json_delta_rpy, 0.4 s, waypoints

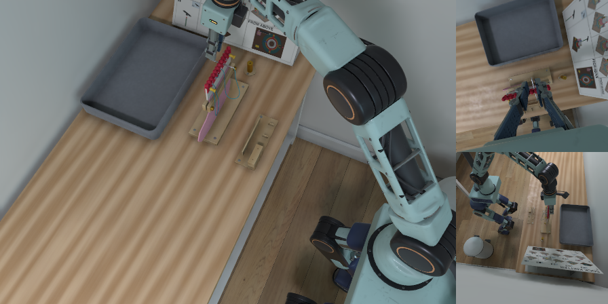R 610 -246 1020, 20 0 -98, 2 -100 1, 19. Base. Camera 262 346 1825, 22 -39 -89, -90 -44 -3

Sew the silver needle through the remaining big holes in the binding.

{"arm": {"position": {"x": 11.6, "y": -1.0, "z": -38.0}, "rotation": {"roll": 0.3, "pitch": 0.1, "yaw": -0.1}}, "base": {"forward": 0.1, "left": -0.1, "turn_left": 0.0}}
